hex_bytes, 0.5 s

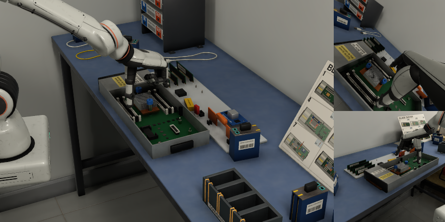R -76 832 1593, 10 99 8, 75 -13 64, 91, tips 22 -11 176, 21 141 179, 8 62 105, -14 57 94, -30 55 85. Base. Camera 1805, -1 49 87, 100 2 0

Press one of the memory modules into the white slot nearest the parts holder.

89390F78382E7DC9DA6C78008468018007E880180E8047FE7F47FF8007FC80E7FF800800800
